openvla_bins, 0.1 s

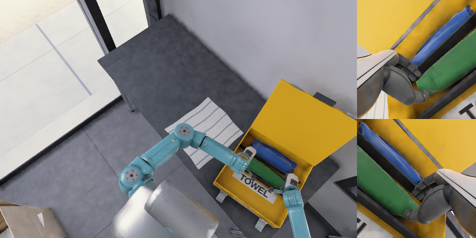R 530 323 1230, 4 39 92, 57 -77 30, 35, tips 15 22 124, 21 72 125, 4 72 125. L 356 206 1288, 5 39 92, -62 73 -28, 36, tips 15 -21 124, 21 -72 125, 4 -72 125. Base. Camera 1339, -4 -39 -92

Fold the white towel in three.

128 126 121 128 128 128 94 128 128 128 128 128 128 128 128 128 127 125 121 128 128 128 95 128 128 128 128 128 128 128 128 128 128 128 128
